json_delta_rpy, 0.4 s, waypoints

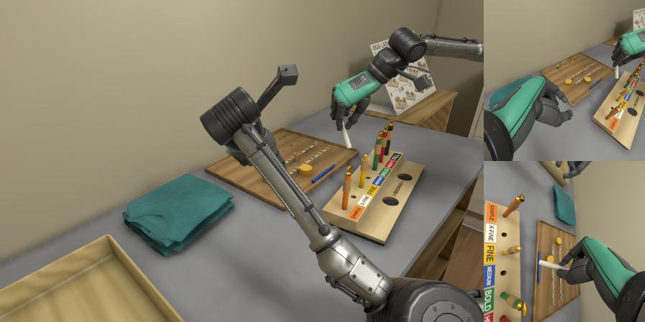R 631 61 172, 28 -19 -94, 52 86 -2, 0, tips 15 35 125, 16 56 126, 7 44 68, -10 41 60, -21 40 54. L 612 337 193, -20 -53 -82, -94 34 0, 8, tips 15 -30 125, 15 -63 126, 6 -43 74, -10 -40 66, -21 -40 59. Base. Camera 256 735 489, 66 -57 -48, -68 -73 -7

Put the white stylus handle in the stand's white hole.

{"right": {"position": {"x": -57.9, "y": 49.9, "z": 14.4}, "rotation": {"roll": -9.5, "pitch": -14.9, "yaw": 19.3}, "thumb": {"thumb_x": 0.4, "thumb_y": 7.3, "thumb_z": -1.9}, "index": {"index_x": 1.0, "index_y": -6.8, "index_z": -2.2}, "middle": {"middle_x": 0.0, "middle_y": 0.0, "middle_z": -0.1}, "ring": {"ring_x": -0.2, "ring_y": -0.2, "ring_z": 0.5}, "little": {"little_x": 0.4, "little_y": -0.5, "little_z": 0.5}}, "left": {"position": {"x": -0.1, "y": 0.2, "z": 0.1}, "thumb": {"thumb_x": 0.2, "thumb_y": 0.6, "thumb_z": 0.0}, "index": {"index_x": -0.2, "index_y": 0.0, "index_z": 0.0}, "middle": {"middle_x": -0.1, "middle_y": 0.1, "middle_z": -0.1}, "ring": {"ring_x": 0.0, "ring_y": 0.0, "ring_z": -0.7}, "little": {"little_x": 0.2, "little_y": 0.0, "little_z": 0.1}}, "base": {"forward": -0.1, "left": 0.0, "turn_left": 0.0}}
